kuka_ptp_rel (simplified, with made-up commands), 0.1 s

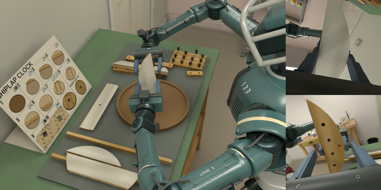R joints 102 40 -120 85 22 66 -103, 469 -47 289, -26 97 0, 95 25 -17, 76. L joints 86 53 -100 117 -143 -15 -126, 447 5 270, 25 -97 0, 95 24 -18, 60. Torso joints 411. Base. Camera 158 858 1054, 25 -69 -68, -94 -33 -1

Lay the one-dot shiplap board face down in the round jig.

R: PTP_REL {A1 -0.07, A2 -0.45, A3 0.42, A4 0.72, A5 0.17, A6 -1.20, A7 -0.06}
L: GRIP(50.5)
